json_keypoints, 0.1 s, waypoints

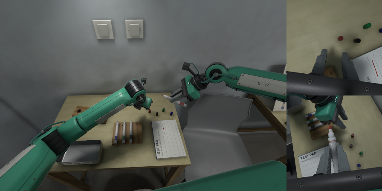R 503 -233 977, 18 63 -76, 95 -31 -3, 13. L 581 -113 850, 28 -24 -93, -64 -77 0, 30. Base. Head -12 46. Camera 134 -18 1416, 68 -14 -72, -20 -98 0
{"right": {"points": [480.7, -308.0, 1067.4, 487.1, -227.4, 977.2, 518.5, -237.7, 976.3]}, "left": {"points": [546.8, -84.0, 961.2, 564.7, -131.8, 849.8, 596.4, -93.6, 849.6]}, "base": [0.0, 0.0, 0.000], "head": [-0.201, 0.800]}

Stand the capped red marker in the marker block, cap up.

{"right": {"points": [486.9, -317.0, 1074.5, 499.1, -233.0, 989.0, 518.6, -238.4, 988.9]}, "left": {"points": [549.9, -114.8, 950.4, 565.0, -162.9, 838.7, 598.3, -126.1, 838.4]}, "base": [-0.1, -0.1, 0.000], "head": [-0.207, 0.800]}
